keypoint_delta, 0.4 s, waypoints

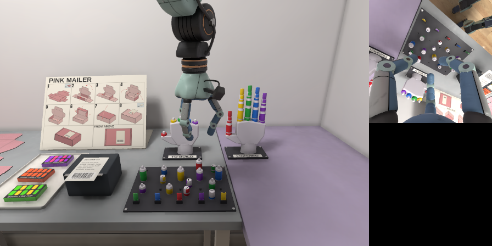R 21 222 519, 0 100 0, -100 0 -3, 47, tips 0 -39 147, 24 14 147, -24 14 147. Base. Camera 400, -1 36 93, 100 3 0

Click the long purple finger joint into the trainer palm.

R509553526474501505529501494t500516497i484490494m516490494 B499500500
